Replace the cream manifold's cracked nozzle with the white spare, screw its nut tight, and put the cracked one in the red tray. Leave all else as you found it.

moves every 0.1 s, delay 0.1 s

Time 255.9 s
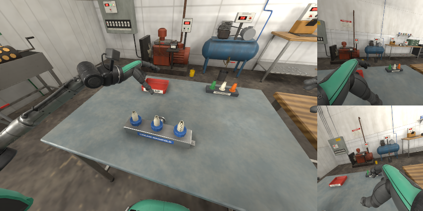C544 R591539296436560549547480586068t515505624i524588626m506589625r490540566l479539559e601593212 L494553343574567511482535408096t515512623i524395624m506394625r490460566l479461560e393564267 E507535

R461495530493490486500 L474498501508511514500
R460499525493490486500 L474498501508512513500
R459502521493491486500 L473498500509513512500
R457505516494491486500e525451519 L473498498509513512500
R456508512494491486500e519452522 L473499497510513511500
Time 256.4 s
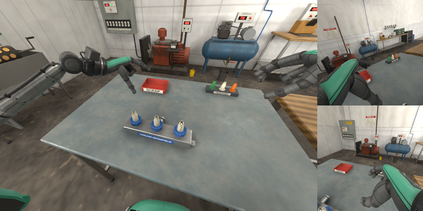C544 R572539309447580529526483595068t515505624i524588626m506589625r490540566l479539559e620570221 L480553343558581509456540420096t515512623i524395624m506394625r490460566l479461560e387556263 E507535

R455511506494492485500e509462531 L474499496511513510500
R454514502495492485500e497479541 L474499496511514509500
R452517498495492484500e486495551 L475500495511514509500
R450520494495492484500 L475499495512514508500
R450522491495492484500 L477499495512513506500
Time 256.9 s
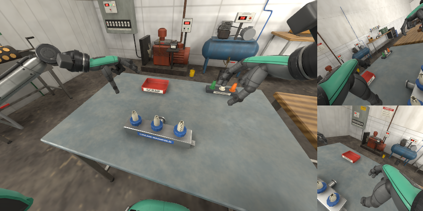C544 R550547310468594513508489599068t515505624i524588626m506589625r490540566l479539559e622555238 L467553341546588513433544441096t515512623i524395624m506394625r490460566l479461560e383552258 E507535

R450523490495492484500 L479500495511512505500
R452522490495493484500e469488548 L483499496509510505500
R456520491496494485500e474478541 L487500497506508504500
R466516493496495488500e480474530 L492500498503505502500
R475512495497496492500e485479521 L497500499501502501500
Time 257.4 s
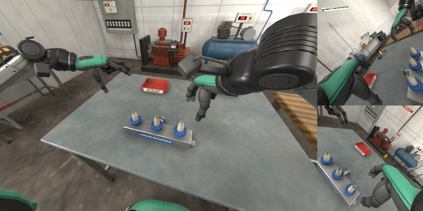C544 R527559305494600503494497600068t515505624i524588626m506589625r490540566l479539559e608552263 L458553339541589519420546461096t515512623i524395624m506394625r490460566l479461560e381550254 E507535

R485507497498497495500e491485512
Re496493505
R499500499
L500500499
hold
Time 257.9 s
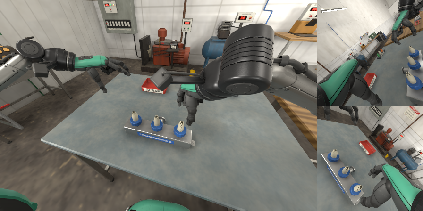C544 R522562304501600500491500600068t515505624i524588626m506589625r490540566l479539559e603545269 L457553339541589519420545462096t515512623i524395624m506394625r490460566l479461560e380550254 E507535

hold
R499508500
R499518500
R499528500
R499533500
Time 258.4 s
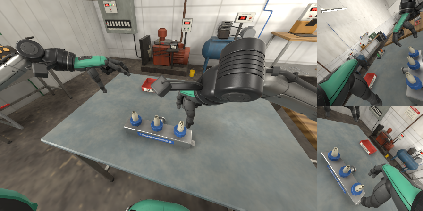C544 R522566304500600500491500600068t515505624i524588626m506589625r490540566l479539559e604547269 L457553339541589519420545462096t515512623i524395624m506394625r490460566l479461560e380550254 E507535

R498535500
R498534500500500501500
R499529500
R500523500t500503500i500498500m500497500
R500518500t500509500i500492500m500492500
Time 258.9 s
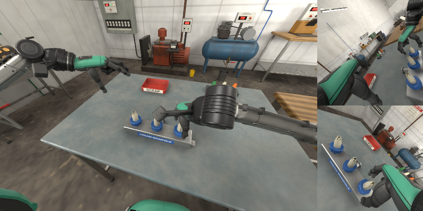C544 R521582304500600500491500600068t515505624i524588626m506589625r490540566l479539559e605555265 L457553339541589519420545462096t515512623i524395624m506394625r490460566l479461560e380550254 E507535

R500515500t500512500i500489500m500488500e502503497
R500509499t500512500i500489500m500488500 Le499497499
R500503500t500511500i500488500m500488500
Rt500508500i500494500m501500500
Rt501514498i499493499m500493498r500500499l500500499
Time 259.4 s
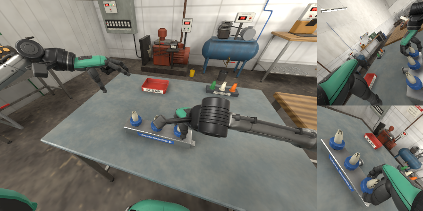C544 R521588304500600500491500600044t515517625i524576626m506576626r490540566l479539559e606556263 L457553339541589519420545462096t515512623i524395624m506394625r490460566l479461560e380549253 E507535

Rt503531491i498485496m500485494r500500497l500500497
R500500499500497500500t504544483i497477493m499477491
R500500500500482500500t504542483r500500497
R500499500500465500500t504544482i498474493m499475491r500500497l501501498
R500499499500451500500l501501498
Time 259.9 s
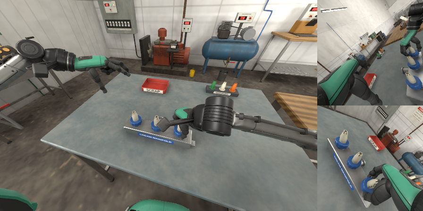C544 R521588304500600499475501597041t516519624i523575625m505576625r490540563l479539556e608556261 L457553339541589519420545462096t515512623i524395624m506394625r490460566l479461560e380549253 E507535

R500499499501445501500i498475493r500500497l501501498
R500499500501443501500r500501497l500500498
R500499500500444501500
R499499500500443501500t504543483i497476494m500477492r500501497l500500498
R499499500500442501500
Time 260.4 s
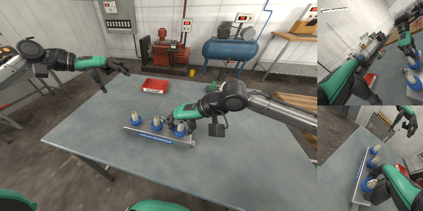C544 R521588304501600500407501537041t515519624i524575625m505575625r490541559l479540553e615552254 L457553339541589519420545462096t515512623i524395624m506394625r490460566l479461560e380549254 E507535

R499499500500441501500t504542484i497478494m501478493r500501498l500501498
R499499500500441501500t503541485i498479494m501479493e469503533
R499499500500441501500t503539486i498479495m500480494r500501499l500501499
R499499500501441500500t502538487i498480495r500501499
R498499500501441500500i498481495m499481493e458493533
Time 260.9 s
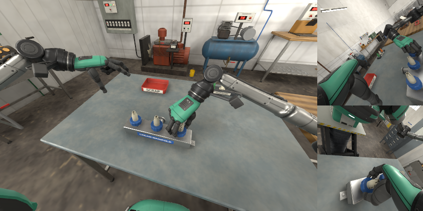C544 R521588304499600500419499441041t516518624i524574625m506575625r490542556l478541551e603554267 L457553339541589519420545462096t515512623i524395624m506394625r490460566l479461560e380549253 E507535

R498499499500442499500t502537488m500482494r499501499e462476531
R498499499500445499500t501536488i498482495e467462527
R498499499500451499500i498482496e471458521
R499499499500469499500e481471512
R499499499500487499500t500539487i498481495m500482494
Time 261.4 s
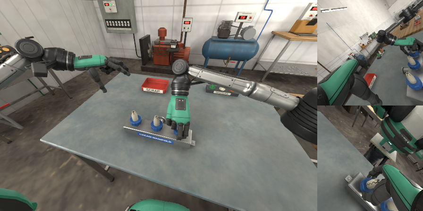C544 R521587304499600500498500400042t517518624i524574625m506574625r490543556l478542551e586542280 L457553339541589519420545462096t515512623i524395624m506394625r490460566l479461560e380549253 E507535

hold
hold
hold
Rt499523495i498489498m499489497
Rt500502500i500499500m500499500e500493500
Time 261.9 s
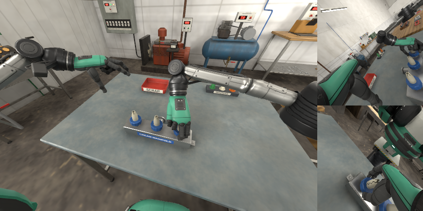C544 R521587304499600500503500400042t517518624i525574625m507575625r490543556l478542551e583539282 L457553339541589519420545462096t515512623i524395624m506394625r490460566l479461560e380549253 E507535

R499500500t500499500i500501500m500501500
R499500500500502500500t500499500i500502500m500502500e501491500
R500500500500517500500t500499500i500502500m500502500e511496496
R501500500500533499500t499498500i500502500m500502500
R502499500500546499500t499493500i499507500m500507500r500498502l500499501
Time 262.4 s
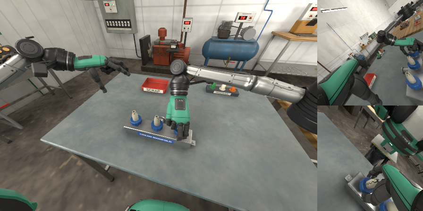C544 R521587304499600500488500401048t517514625i525577626m507577626r490543556l478542551e585536281 L457553339541589519420545462096t515512623i524395624m506394625r490460566l479461560e380549253 E507535

R502499499500553500500t498494500i499507500r500498506l501498505
R501499499500556500500t498497500i499504500m499504500r500499505l500499504
R501500499500556500500r500500503l500499503
R500500500500555501500t499502500r500500505l500500502e538496467
R500500500500555501500
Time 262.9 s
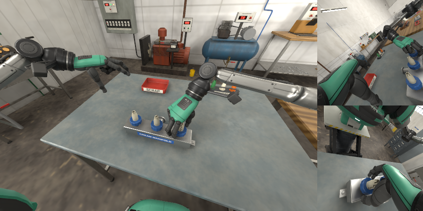C544 R521587304501600500414501448059t515509625i524583626m506583626r490541561l478540555e603538270 L457553339541589519420545462096t515512623i524395624m506394625r490460566l479461560e380549254 E507535

R501499499500555501500l501500502
R501500499500554500500r500500502l501500502e523487472 L500500500
R500500499500551501500
R499499499500548501500l500500502
R499499499501546500500e505487493
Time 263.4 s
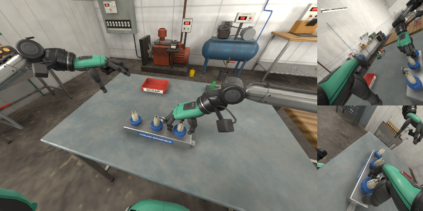C544 R521588304500600499407500537057t515511625i524583626m506583626r490540566l479540558e616533256 L457553339541589519420545462096t515512623i524395624m506394625r490460566l479461560e380549254 E507535

R499499500501545500500
R500500500501545500500
R500500500500549499500e483497522
R500500500500553499500
R499499501500555499500e464495539
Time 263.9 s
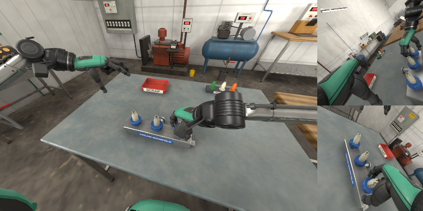C544 R521588304499600499463501593057t515511625i524583626m506583626r490540566l478540559e615530258 L457553339541589519420545462096t515512623i524395624m506394625r490460566l479461560e380549254 E507535

R499500501500555499500
R500499501500555498500e453500539
R500499500500555498500e450490534
R500499500500552498500e451473526
R500499500500545498500t500502500i500498500m500497500e455465517
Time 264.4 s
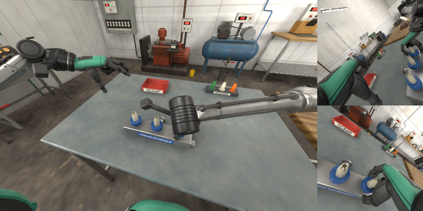C544 R521588304498600500554501584057t515511625i524583626m506583626r490540566l478540559e595528276 L457553339541589519420545462096t515512623i524395624m506394625r490460566l479461560e380549254 E507535

R500499500500530498500t500508500i500492500m500491500e471474509
R500499500500514499500t500511500i500488500m500487500e485484503
R501500500499504499500t500511500i500489500m500493500
R500499499499498500500t500500499i499499499m500498498
R499499498500483500500t501511497i499496498m500495497r500500498l501500498e508490494
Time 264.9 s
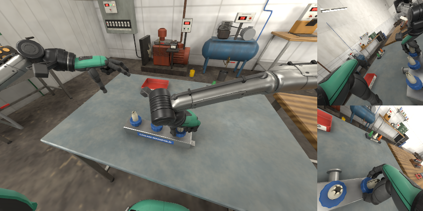C544 R521588304500600500581500559044t515517625i525575626m506576627r490540566l478540559e582517280 L457553339541589519420545462096t515512623i524395624m506394625r490460566l479461560e380549254 E507535

R499499499500466500500t502522494i498491497m500489496r500500497
R500499499500453500500t502526494i499487498m500487497l501501497
R500498499500447500500t501526494i498484498m500484496r500500497
R500498499501444501500m500484496r500500497l501500498
R500499499501444501500t501526493i498484497l500500498e548505463
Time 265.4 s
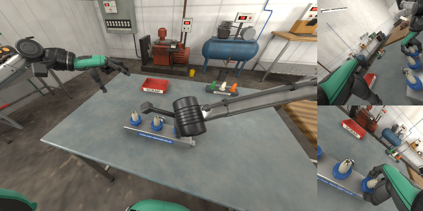C544 R521587304500600499525501597042t516519624i524576625m506577625r490540563l479540556e594514274 L457553339541589519420545462096t515512623i524395624m506394625r490460566l479461560e380549254 E507535

R500499499501444501500r500500497l500500498
R499499499500445500500
R500499499500450501500t502527493r500501497l500501498e524505473 Le500500500
R500499499500455501500
R499498499500458501500
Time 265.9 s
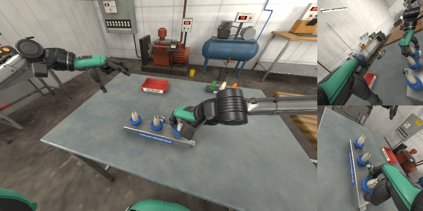C544 R521587304500600499438501579042t514519624i524575625m505576625r490541559l478541553e613517257 L457553339541589519420545462096t515512623i524395624m506394625r490460566l479461560e380549254 E507535

R499498500501459501500i499486497r500501498l500501498
R499498500501460501500e500510504
R500498500501459501500
R499498500500455500500e492517516
R499498500500451500500r500501499
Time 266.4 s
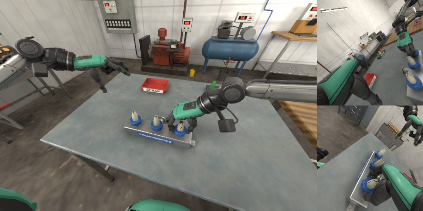C544 R521587304500600500402500519042t515518624i524575625m506576625r490542556l478542551e615521257 L457553339541589519420545462096t515512623i524395624m506394625r490460566l479461560e380549254 E507535

R499498500500447501500e478515528
R499499499500445501500
R499498499500444500500e465508533
R499498499500444500500
R499499499500444500500e458502529
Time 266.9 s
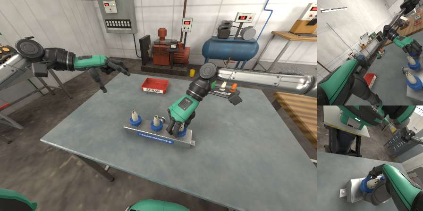C544 R521587304500600500425500433042t516518624i524575625m506575626r490543556l478542551e603528270 L457553339541589519420545462096t515512623i524395624m506394625r490460566l479461560e380549253 E507535

R499499499500445500500
R499498499500448499500e461497520
R499499499500457499500t500519496i499491499m500491498
R499499499500474499500t499505500i500498500m500498500
R500499499500489499500t499499500i500501500m500501500
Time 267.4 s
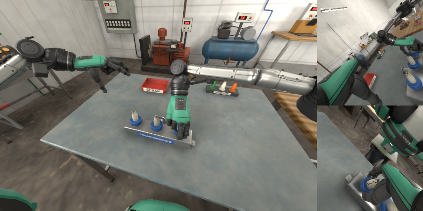C544 R521587304499600500500500400042t517518624i525575626m506575626r490543556l478542551e585529281 L457553339541589519420545461096t515512623i524395624m506394625r490460566l479461560e380549253 E507535

R500499499t499499500i500501500m500502500
R500499500501499499500t499499500i500502500m500502500
Rt499499500i500503500m500503500
Rt499494500i499506500m500506500r500499502l500499501
Rt498494500r500498506l501498505
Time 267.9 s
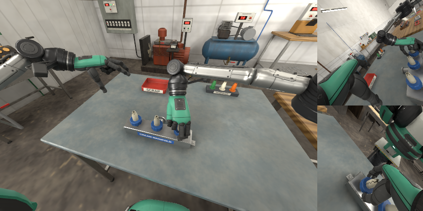C544 R521587304499600500505500400049t517515625i525578626m506578626r490543556l478542551e583529282 L457553339541589519420545462096t515512623i524395624m506394625r490460566l479461560e380549254 E507535

Rt499496500r500499505l500498503
R501500499r500499503l501498505
Rt499501500r500500502l500499504
Rr500500502l501499504
Rr500500502
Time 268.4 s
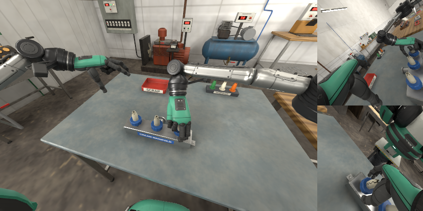C544 R521587304499600500505500400057t515510625i524583626m506583626r490541562l478539557e583529282 L457553339541589519420545462096t515512623i524395624m506394625r490460566l479461560e380549254 E507535

Rr500500502l501500502
Rr500500502l500500501
Rr500500502
R500499500500512500500r500500502
R501499500500529500500e519499492
R501500500500544500500
R501500499499551500500e537499480
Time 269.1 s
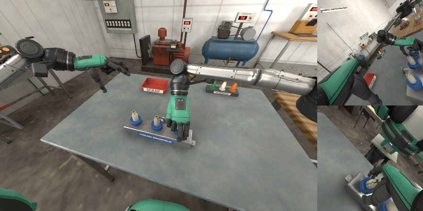C544 R521587304500600500488500401057t515511625i524583626m506583626r490541566l479539560e586529281 L457553339541589519420545462096t515512623i524395624m506394625r490460566l479461560e380549254 E507535

R501499499499554500500
R501499500500556500500e542496470
R500499499500556501500
R500499499500556501500e535488466
R500499499500554501500
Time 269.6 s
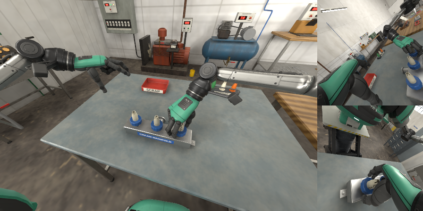C544 R521587304501600500413501450057t515511625i524583626m506583626r490541566l479539560e605528269 L457553339541589519420545462096t515512623i524395624m506394625r490460566l479461560e380549254 E507535

R500499500500552501500
R500500499500548501500e514476477
R499499499500542501500
R499499499501537501500e499470489
R499500499500536500500e493470495
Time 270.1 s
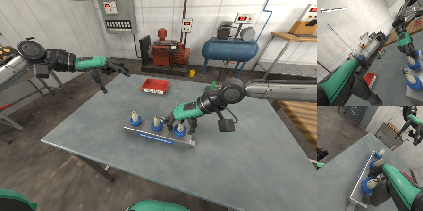C544 R521588305500600500406500533057t515511625i524583626m506583626r490541566l479539560e614519256 L457554340541589519420545462096t515512623i524395624m506394625r490460566l479461560e380550254 E507535

R500500499500536499500
R500499500500536499500
R500500500500539500500
R500500500500546500500e482495519
R500500500500552500500
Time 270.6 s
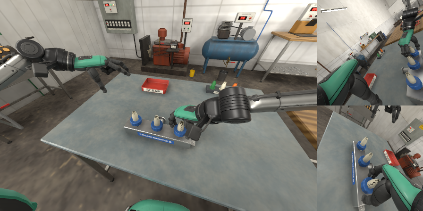C544 R521587304500600500444500583057t515511625i524583626m506583626r490541566l479539560e611509256 L457553339541589519420545462096t515512623i524395624m506394625r490460566l479461560e380549254 E507535

R499499501500555499500e460490534
R499499501500556499500
R499500500500556499500e449494534
R500500499499554499500
R500500500499550499500e458503523
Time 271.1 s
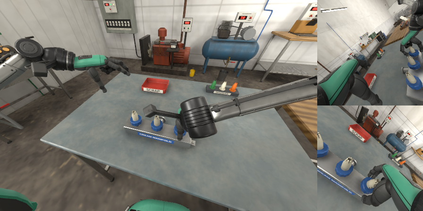C544 R521587304499600500532500595057t515511625i524583626m506583626r490541566l479539560e593506271 L457553339541589519420545462096t515512623i524395624m506394625r490460566l479461560e380549254 E507535

R500501499499541499500t500504500i500496500m501495500
R500500499499525499500t500509500i500490500m501489500
R500500499499511499500t500511500i500488500m500487500
Rt500510499i500494499m500494499
R499500499499494500500t501507499i499497499r500500499
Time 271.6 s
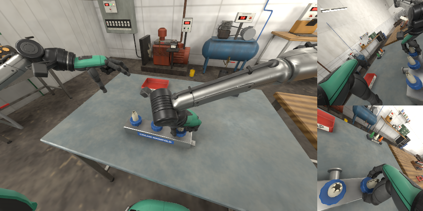C544 R521587304500600501579500561045t515517625i524576626m507576626r490541566l479539560e580508278 L457553339541589519420545462096t515512623i524395624m506394625r490460566l479461560e380549253 E507535

R499500498499478500500t502518496i498492498m500492496r500500497l501500498
R500499499500462500500t502527493i498486497m499486495e528492485
R500499499500451501500i498485497r500500497l501501497
R500499499500446501500t501527493i499483497m500483495r500500497l501500497e546497472
R500499499501444501500
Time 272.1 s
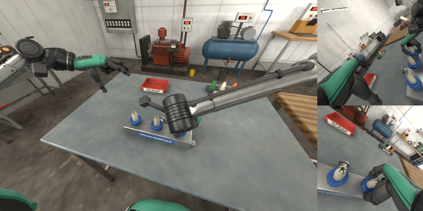C544 R521587304500600500545501589042t516519624i524576625m505576625r490541563l479539557e589506273 L457553339541589519420545462096t515512623i524395624m506394625r490460566l479461560e380549254 E507535

R500499499501444500500r500500497l500500498e548506465
R499499498501444500500t501528492i498484497r500500497l500500498
R499499498500447501500e530505470
R499499498500454501500r499501497l500501498e517497478
R500499498500461501500
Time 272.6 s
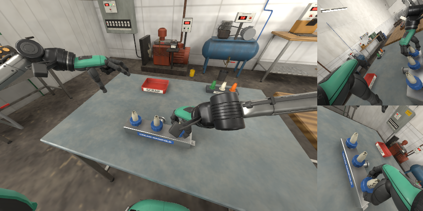C544 R521587304501600500452500588042t514519624i524576625m506576626r491540559l479539554e609509258 L457553339541589519420545462096t515512623i524395624m506394625r490460566l479461560e380549253 E507535

R499499499500464501500
R499498499500465501500t504527493r500501499l500501499e510521499
R499498499500465501500e513537503
R500498499500464501500e509546507
R500499499499458500500t504529492r500501499l500501499
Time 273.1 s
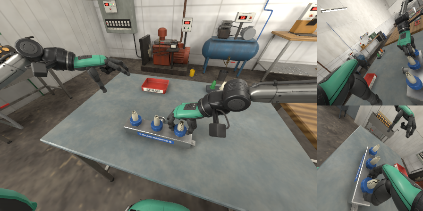C544 R521587304500600501409500542042t514518624i524575625m506575626r490542557l478541552e614515255 L457553339541589519420545462096t515512623i524395624m506394625r490460566l479461560e380549253 E507535

R500499499500452500500
R500498499500447500500
R500498499500444501500
R500499499500443501500e466510533
R500498499500444501500
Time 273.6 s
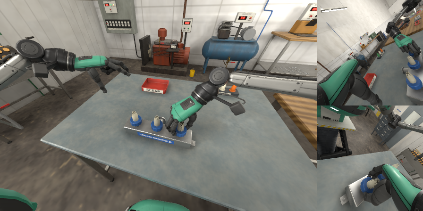C544 R521587304500600500408500461042t514518624i524575625m506575626r490543556l478542551e608529266 L457553339541589519420545461096t515512623i524395624m506394625r490460566l479461560e380549253 E507535

R500498499501444500500e460501529
R500499499501445499500e458496526
R500499499501448499500e459492522
R500498499500454499500t502524495i498488498m500488497
R500499499500469499500t500509499i499495499m500496499
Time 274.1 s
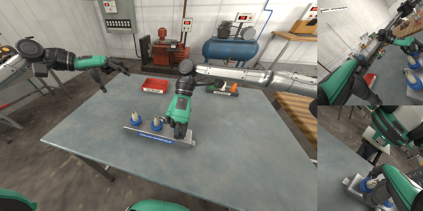C544 R521587304499600500479500402042t516518624i524575625m506574625r490543556l478542551e588530280 L457553339541589519420545462096t515512623i524395624m506394625r490460566l479461560e380549253 E507535

R501499500501485499500t499500500i500501500m500501500
R501499500t498499500i500501500m500502500
Rt499499500i500502500m500502500
Rt499498500i500502500m500502500
Rt499496500i500505500m500505500r500500501l500500501
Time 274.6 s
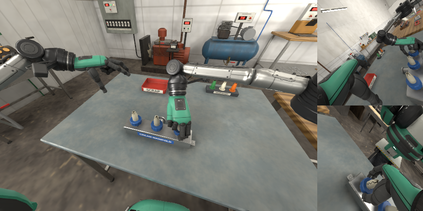C544 R521587304500600500507500400047t516515625i524577626m506577626r490543556l478542551e582529282 L457553339541589519420545462096t515512623i524395624m506394625r490460566l479461560e380549254 E507535

R500500500500500500500t499494500i500506500m500506500r500500503l501498503
Rt500496500r500499504l501497504
Rt500499500r500498507l500499503
R500500499500504500500r500499504l500499502
R500500500500519500500r500500504l500500502e512498495
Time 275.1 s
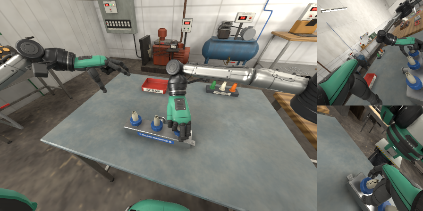C544 R521587304500600500507500400058t515510625i524583626m506583626r490541562l478540555e582529282 L457553339541589519420545462096t515512623i524395624m506394625r490460566l479461560e380549254 E507535

R501499500500535500500r500500502
R502499500500547500500r500500502l500500502e533499484
R501499499499553500500r500500502
R501499499499556501500r500500502l500500502e542498473
R500500499500556501500r500499501
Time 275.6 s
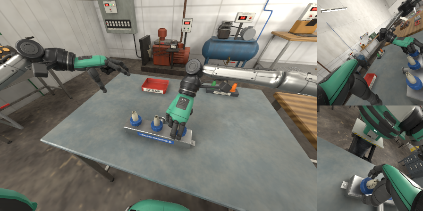C544 R521587304501600500442500419057t515511625i524583626m506583626r490541565l478539557e594529276 L457553339541589519420545462096t515512623i524395624m506394625r490460566l479461560e380549254 E507535

R500499500500556501500l501500502e538491467
R500499500500555501500
R500499499500555501500
R500500499500553500500e520478472
R500499499500547501500e510471478
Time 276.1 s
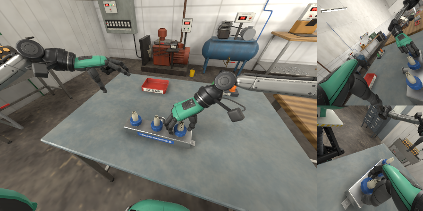C544 R521587304500600500400500501057t515511625i524583626m506583626r490540566l479539560e612525261 L457553339541589519420545462096t515512623i524395624m506394625r490460566l479461560e380549254 E507535

R499499499501541501500
R499499499501537501500
R499500499500536500500e492473497
R500500499499536500500
R500499500499537499500
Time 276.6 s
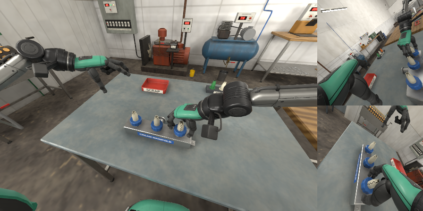C544 R521587304500600500424500565057t515511625i524583626m506583626r490540566l479539560e613512255 L457553339541589519420545462096t515512623i524395624m506394625r490460566l479461560e380549254 E507535

R500499500500542500500
R500500501500548500500e477495523
R499500500500553500500
R499500500500555499500e456488535
R499500500500556499500
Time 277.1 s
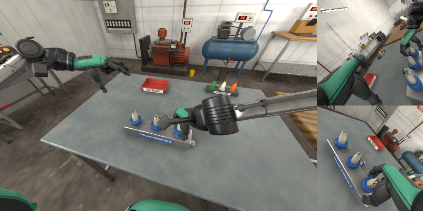C544 R521587304499600500493500600057t515511625i524583626m506583626r490540566l479539560e605507262 L457553339541589519420545462096t515512623i524395624m506394625r490460566l479461560e380549254 E507535

R499499501500555499500e450497532
R500500500499552499500
R500500499499547499500t500501500i500499500m500498500e460505521
R500500498499533499500t500507500i500493500m500492500
R500500499499517499500t500511500i500488500m500487500
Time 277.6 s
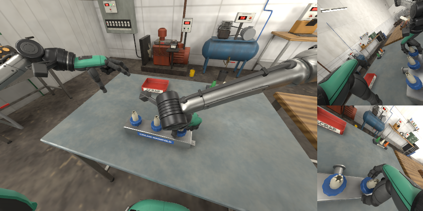C544 R521587304499600501572500569056t515511625i524583626m506582626r490540566l479539560e583507276 L457553339541589519420545462096t515512623i524395624m506394625r490460566l479461560e380549254 E507535

R500500499499506499500t500511500i500488500m500492500
R500500499499501500500t500503500i499498500m500497499
R499500499499487500500t501512498i498495499m500493497r500500498l500500499
R499500499499469500500t502523494i498489497m500488495r500500497l500500497e521494489
R500500499500455500500t502528492i499485497m500485495
